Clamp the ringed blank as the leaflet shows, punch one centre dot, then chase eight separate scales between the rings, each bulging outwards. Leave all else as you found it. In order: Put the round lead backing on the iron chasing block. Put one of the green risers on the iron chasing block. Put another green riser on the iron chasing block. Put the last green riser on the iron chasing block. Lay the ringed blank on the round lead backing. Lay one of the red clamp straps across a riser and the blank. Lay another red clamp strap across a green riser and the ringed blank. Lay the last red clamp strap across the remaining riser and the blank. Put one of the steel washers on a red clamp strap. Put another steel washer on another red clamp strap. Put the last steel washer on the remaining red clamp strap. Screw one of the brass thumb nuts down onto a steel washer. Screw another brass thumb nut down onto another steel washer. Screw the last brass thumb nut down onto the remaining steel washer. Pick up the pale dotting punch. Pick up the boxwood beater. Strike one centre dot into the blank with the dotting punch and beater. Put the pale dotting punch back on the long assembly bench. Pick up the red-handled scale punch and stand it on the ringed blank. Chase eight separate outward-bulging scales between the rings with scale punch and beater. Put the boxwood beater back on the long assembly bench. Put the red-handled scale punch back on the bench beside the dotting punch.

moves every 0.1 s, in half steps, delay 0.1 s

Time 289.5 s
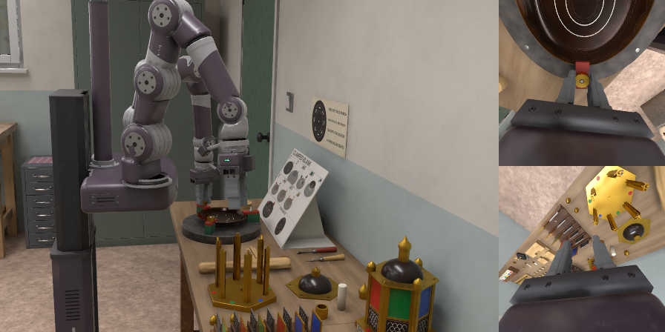C512 R493599559508599485531511594041e450487582 L459648729500600500411500454025e448523718

L497498497501616501500e501500499
L497500497499616501500
L497500497499618501500
Re500498500 L499500499501618501500e500502500
L499500499501616501500
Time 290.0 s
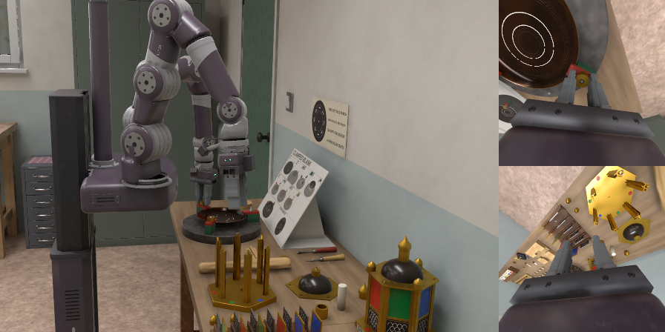C512 R493599559508599485531511594041e450487582 L459648729500600500424500566025e449523719

L499500499501618501500e503498503
L499500499499616501500e503498503
L499500499500616503500
L499500499501616501500e503500503
L500500497500616500500e499498499
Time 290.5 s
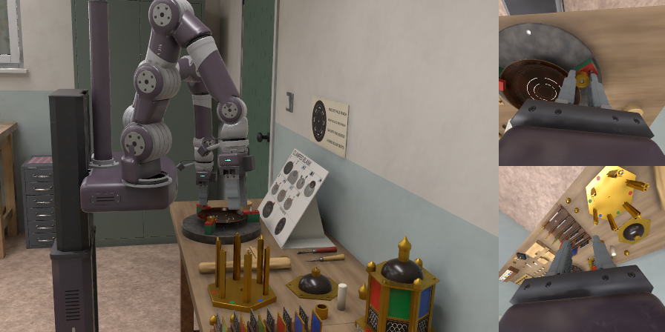C512 R493599558508599486531511594041e451486582 L459648729500600500524500597025e450523720

L499500496500616500500e496500496
L499500496500616500500e499500499
L499500496500616500500e499500501
L499500496500616500500e499500501
L499500496500614500500e499500499
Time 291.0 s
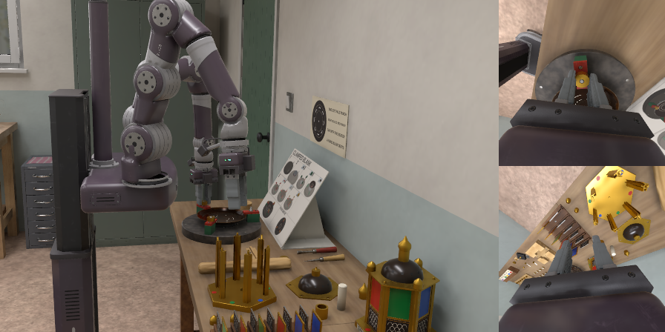C512 R493599559508599485531511594041e450487582 L459648729500600500597500525025e449523719

L499500496500616500500
Re500498500 L499500496500610500500e496502496
L497500497500568500500
hold
hold
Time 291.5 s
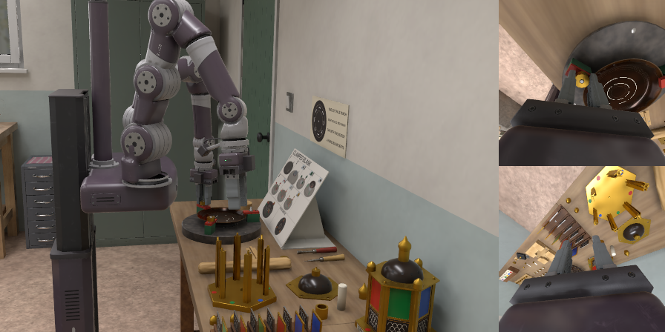C512 R493599558508599486531511594041e450487582 L459648729501600500588499453025e448523719

L497498497500500500500
hold
hold
L497498497500498500510
L497498497500488500500
